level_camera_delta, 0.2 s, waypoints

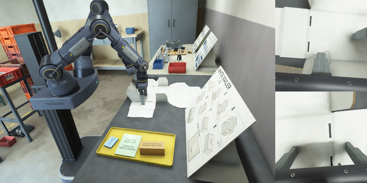R -5 526 919, 1 100 0, -18 0 -98, 110. L -41 474 1090, 35 94 -7, -18 0 -98, 0. Base. Camera 541, -4 46 89, 100 9 0

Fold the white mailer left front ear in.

R497510499500500500501 L512482524500500500501 B500500500
